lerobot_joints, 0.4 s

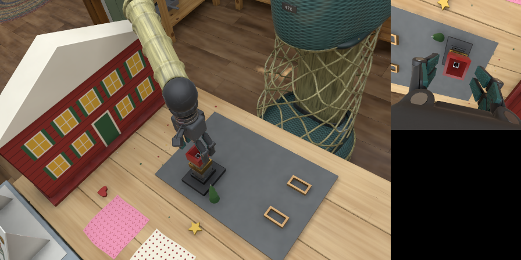R joints 102 14 74 85 104 77 -119, 784 115 174, 0 1 -100, 12 -99 -1, 80. Torso joints 650. Base. Camera 1079 629 992, -32 -54 -78, -72 67 -17
{"j1.pos": 102.3, "j2.pos": 13.7, "j3.pos": 73.6, "j4.pos": 84.8, "j5.pos": 103.7, "j6.pos": 77.5, "j7.pos": -118.9, "grip.pos": 71, "t1.pos": 650.5, "forward.pos": 0.0, "left.pos": 0.0, "turn_left.pos": 0.0}

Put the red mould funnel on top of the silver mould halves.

{"j1.pos": 106.0, "j2.pos": 15.5, "j3.pos": 75.4, "j4.pos": 89.1, "j5.pos": 106.1, "j6.pos": 80.0, "j7.pos": -116.5, "grip.pos": 71, "t1.pos": 650.4, "forward.pos": 0.0, "left.pos": 0.0, "turn_left.pos": 0.0}
